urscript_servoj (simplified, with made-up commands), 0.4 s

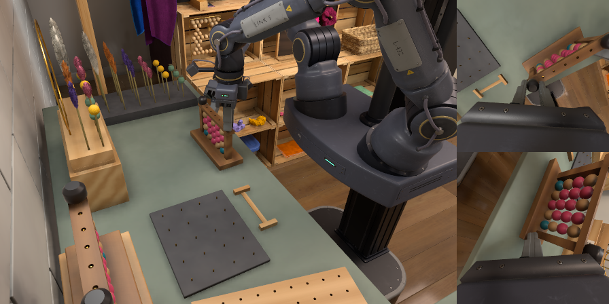R joints 97 53 67 132 -76 15 -113, 376 -275 35, 55 46 -70, 53 46 71, 0. L joints -39 49 7 89 -23 60 24, 396 -103 136, 0 1 -100, -57 -82 -1, 24. Torso joints 481. Base. Camera 737 580 612, -36 -72 -60, -90 44 1
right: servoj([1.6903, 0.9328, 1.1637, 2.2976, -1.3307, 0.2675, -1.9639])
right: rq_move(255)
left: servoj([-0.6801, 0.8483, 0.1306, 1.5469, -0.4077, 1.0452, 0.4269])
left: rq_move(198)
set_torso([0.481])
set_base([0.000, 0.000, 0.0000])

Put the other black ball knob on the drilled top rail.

right: servoj([1.6746, 0.9315, 1.1434, 2.2925, -1.3464, 0.2607, -1.9484])
left: servoj([-0.5503, 0.8733, 0.3259, 1.5442, -0.5631, 1.0942, -0.3334])
left: rq_move(221)
set_base([0.000, 0.000, -0.0002])
